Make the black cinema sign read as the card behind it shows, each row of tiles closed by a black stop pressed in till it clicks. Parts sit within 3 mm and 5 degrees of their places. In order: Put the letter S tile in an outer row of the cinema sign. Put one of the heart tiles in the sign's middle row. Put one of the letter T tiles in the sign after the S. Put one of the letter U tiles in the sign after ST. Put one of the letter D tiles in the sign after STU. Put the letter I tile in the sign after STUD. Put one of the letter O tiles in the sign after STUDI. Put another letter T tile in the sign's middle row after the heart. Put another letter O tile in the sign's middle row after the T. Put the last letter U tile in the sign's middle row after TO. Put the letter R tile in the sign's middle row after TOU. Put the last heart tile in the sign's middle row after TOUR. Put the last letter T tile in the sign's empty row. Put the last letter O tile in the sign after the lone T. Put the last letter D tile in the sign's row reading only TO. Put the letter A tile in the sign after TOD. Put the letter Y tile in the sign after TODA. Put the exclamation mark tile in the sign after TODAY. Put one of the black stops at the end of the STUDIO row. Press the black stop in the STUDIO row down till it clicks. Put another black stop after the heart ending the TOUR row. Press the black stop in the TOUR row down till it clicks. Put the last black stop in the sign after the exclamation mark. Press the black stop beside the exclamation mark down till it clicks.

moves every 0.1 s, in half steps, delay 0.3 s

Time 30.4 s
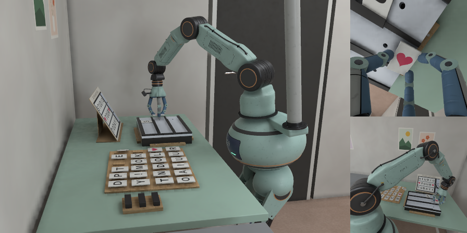C515 R477620705503599487483513598044t500462647i522514647m479514647e522504661

R499510498
R500514500
R500512500
R500508500
hold
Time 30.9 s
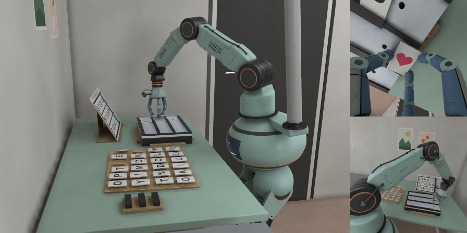C515 R477621704503599487483513598044t500462647i522514647m479514647e522505661

hold
Rt500494501i499497501m500498500
Rt500492501
Rt500492501
Rt500494500
Rt500496499
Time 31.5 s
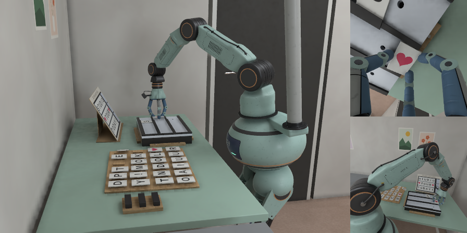C515 R477623704503599487483513598044t500461647i522514647m479514647e522506661

Rt500497499
Rt500499499
hold
hold
R498490501500498500500
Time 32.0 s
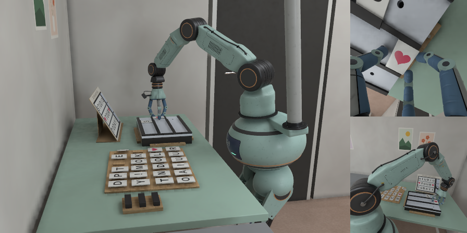C515 R477623704503599487483513598049t500451647i521511648m479512647e522506661

R499482498
R501486487
R505496475
R507500460
R510502449
R510500446i500499500
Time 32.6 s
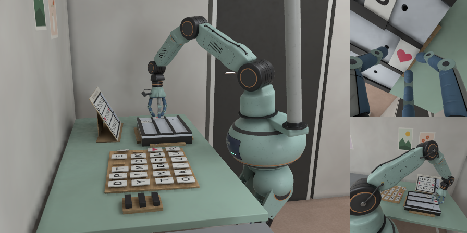C515 R477620702503599488482513598049t500451646i521511648m479512647e522503659

R510500449
R507502460500500500500
R506500472
R503500486i500499500
hold
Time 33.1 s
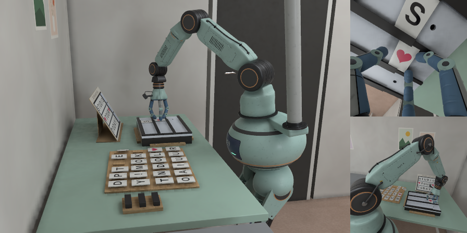C515 R480620689503599488482512598049t500451646i521511648m479512647e523496652

hold
R500500500
R502498499
R501484497
R496468493
R483462470
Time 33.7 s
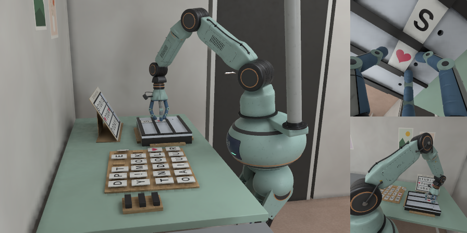C515 R480620687503599488482512598049t500451646i521510648m479512647e523495651

R469466444502500499500
R458478425510504501500
R453490416518510502500
R451498410520512501500
R451500410516510502500
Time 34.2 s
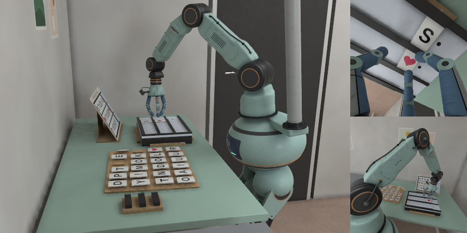C515 R474612677503600491483509598049t500451646i521510648m479512647e523489643

R450500408514508503500
R450500408513506501500
R449500409513506501500
R449500409514508503500
R451502410518510502500
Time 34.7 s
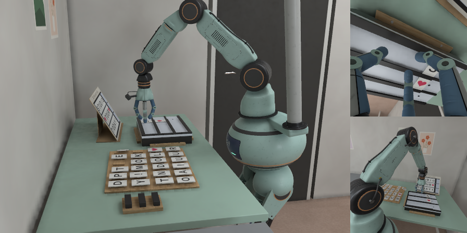C515 R462612655501600506491494599049t500451646i521510648m479512647e519487629

R453504413518510502500
R455510419513508501500
R460520431506504501500
R473530455
R490532480501500502500
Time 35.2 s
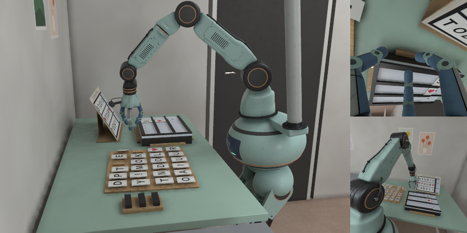C515 R449612631500598521499479598049t500451646i521510648m479512647e513490613

R498522494
hold
hold
hold
Rt500485500
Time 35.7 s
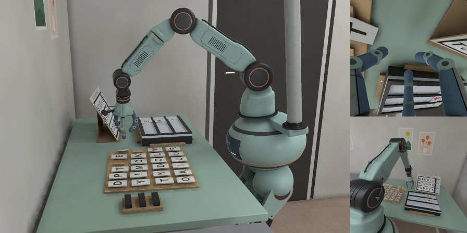C515 R444619623500597523500477597049t500451646i521510648m479512647e508497607

Rt500486501
Rt500478497
Rt500480496
Rt500483496
Rt500488498
Rt500491498
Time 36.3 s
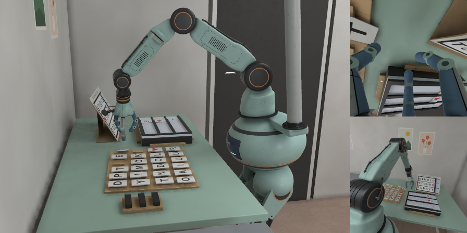C515 R444619623500597523500477597059t500435647i521510648m479512647e508497607

Rt500492498
Rt500491497
Rt500492497
Rt500492497
Rt500493497
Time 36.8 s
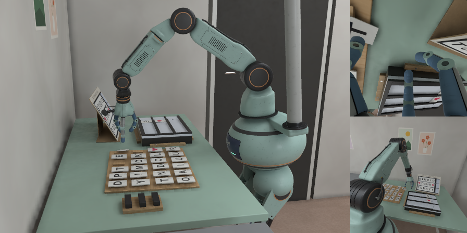C515 R444619623500597523500477597074t500413642i521510648m479512647e508497607

R500502500t500493496
R498508501t500492495
R498514501t500493496
R501518502t500494496
R501518502
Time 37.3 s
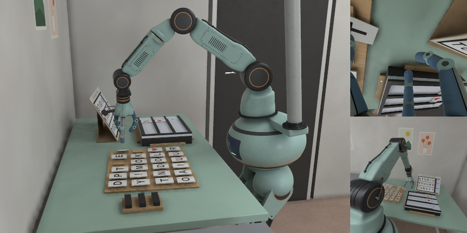C515 R444619623500597523500477597083t500399636i521510648m479512647e508498607

R500510500t500499499
Rt500499499
hold
hold
R499504503
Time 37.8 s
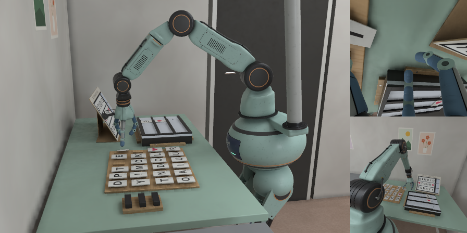C515 R444623623500597523500477597088t500392631i521510648m479512647e506499607

R500508504
R500510504
R499510503
R498510501
R498510501
R500510500
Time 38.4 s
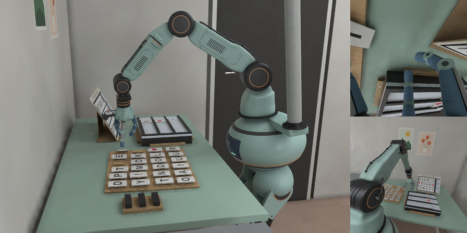C515 R444624624500597523500477597088t500391631i521510648m479512647e506500608

R500510500
R501506494
R501502490t500498499
R500500488
R500500488
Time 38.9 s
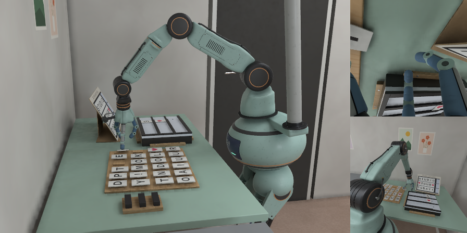C515 R444627624500597523500477597088t500391630i521510648m479512647e505502608

R500500488t500501500
R500500488
R500500488t500501501
R500500488
R500500493
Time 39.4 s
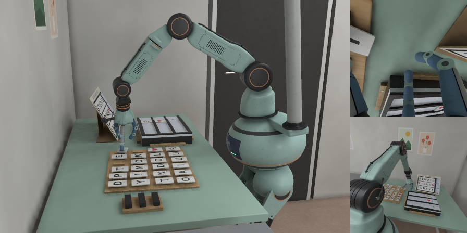C515 R444627621500597523500477597089t500390630i521510648m479512647e505502606

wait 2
Rt500499499
Rt500498498
R500496500t500497497
R501492502501500502500t500499499
R501494516t500501501
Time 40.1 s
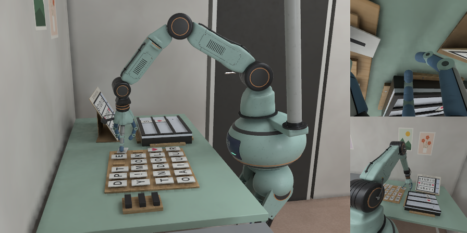C515 R444627619500597523500477597089t500390630i521510648m479512647e505502605

R501498528t500502502
R501504521t500502502
R500506507
R500508500t500501501
R500508500
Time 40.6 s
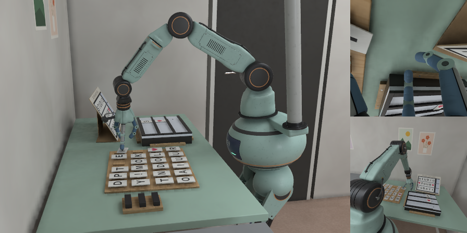C515 R444626623499597523500477597089t500390630i521510648m479512647e505501607

R500504496t500500499
R499502491t500498498
R500502488t500497497
R501502490t500499500
R501502490t500505504
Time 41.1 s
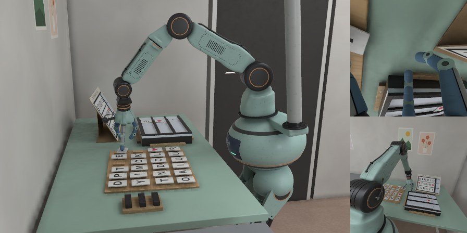C515 R444627622499597522500478597089t500390629i521510648m479512647e505502607

R501500490t500509508
R500500493t500508507
R501502497
Rt500504503
Rt500500499
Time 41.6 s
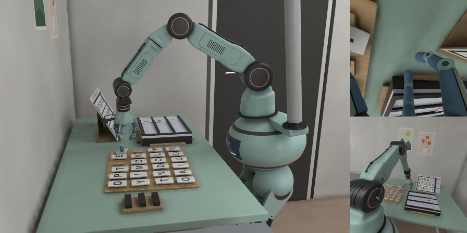C515 R444627619499597522500478597088t500392632i521510648m479512647e505502605

R500502500t500494494
R500490500t500491492
R500474500t500494495
R500464500t500501501
R502466499t500505505
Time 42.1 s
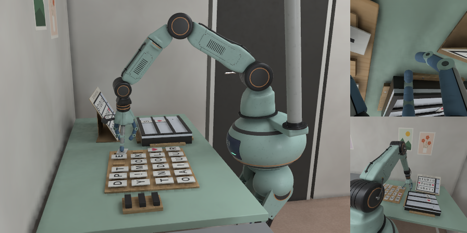C515 R444627619499598522500478598089t500389629i521510648m479512647e505502605

R500480500t500506505
hold
Rt500502502
Rt500499500
Rt500518512i500502499
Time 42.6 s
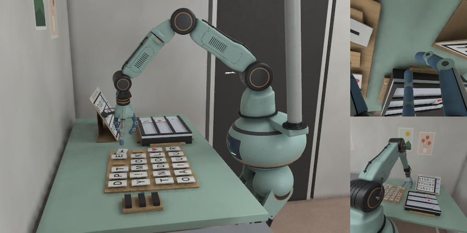C515 R444620619499597523500477597088t500391631i521510648m479512647e508498605

Rt500521514
Rt500524514i500502499
Rt500522509
Rt500517505
Rt500513503
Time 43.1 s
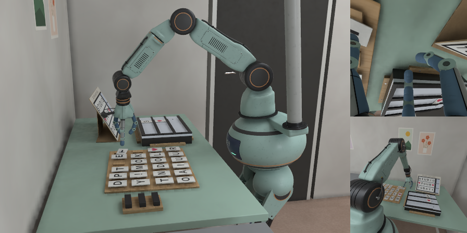C515 R444620619499597523500477597075t500412644i521511647m479512647e508498605

Rt500513501
Rt500513500
Rt500512499
Rt500512498
Rt500513497
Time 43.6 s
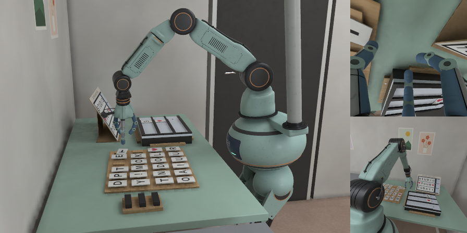C515 R444620619499597523500477597058t500437650i521512647m479512647e508498605

Rt500510497
hold
hold
R500500496499494498500
R499500491499488498500
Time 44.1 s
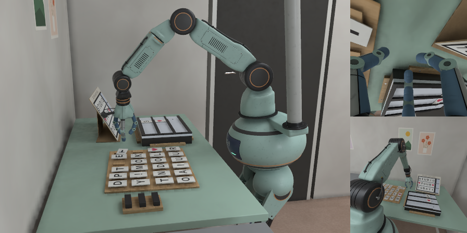C515 R444620619499597523500477597047t500455647i521512647m479512647e508498605

R499500487496478498500
R499500484495470496500
R497500481495466496500
R496502479498464497500
R496502479497464495500
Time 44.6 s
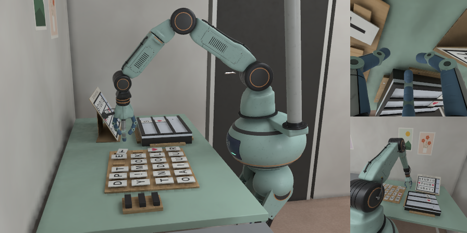C515 R444620617498598521488479597046t500455646i521512647m479512647e508497605

R497500481495464496500
R497500481495464496500
R496500479495464496500
R496502479495464496500
R498502478495464496500
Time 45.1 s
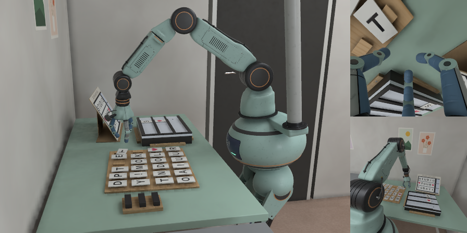C515 R443620611496599516453484587046t500455646i521512647m479512647e508497603

R498500478495464496500
R496500479495464496500
R496500479497462495500
R496502479497462495500
R496502479495464496500
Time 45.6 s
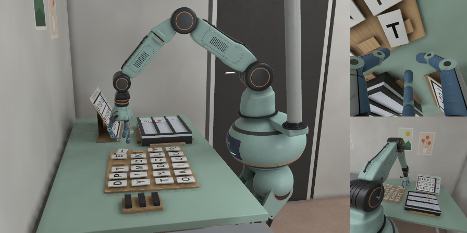C515 R442621605495599510426490566046t500455646i521512647m479512647e508497602

R497500481495466496500
R497500481495464496500
R496500483495464496500
R499502487497464495500
R498502489497464495500
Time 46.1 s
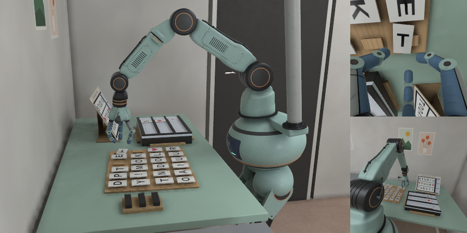C515 R441621600496600505409494540046t500455646i521512647m479512647e508498601

R497502488495468496500
R496506483495472496500
R498520482498484497500
R497530485500494500500
R497522492
